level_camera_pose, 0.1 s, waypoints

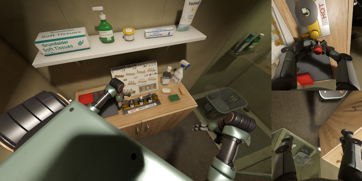R 435 648 137, 0 100 0, -85 0 53, 126, tips 0 -75 146, 12 74 147, -12 74 147. L -117 709 386, 0 100 0, -4 0 -100, 29, tips 0 23 145, 12 -23 146, -12 -23 146. Base. Head 32 54. Camera 1661, 0 81 59, 100 0 0
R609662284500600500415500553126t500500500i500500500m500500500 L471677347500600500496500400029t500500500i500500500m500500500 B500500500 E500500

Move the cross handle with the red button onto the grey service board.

L457687343500600500525500403014t500486495i500512496m500512497 B500501499 E499500
